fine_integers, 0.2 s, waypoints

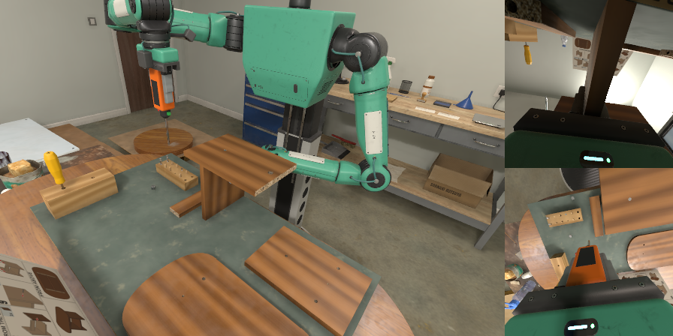R 540 -118 553, -2 0 -100, 8 100 -1, 42. L 430 27 299, 100 -8 2, 8 100 0, 16. Base. Camera 970 472 772, -71 -47 -53, -59 81 6
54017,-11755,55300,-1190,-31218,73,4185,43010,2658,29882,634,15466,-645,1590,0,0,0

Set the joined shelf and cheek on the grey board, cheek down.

58631,-19338,51699,-1199,-31134,156,3166,44683,2320,34717,2066,15320,740,0,2,7,-1
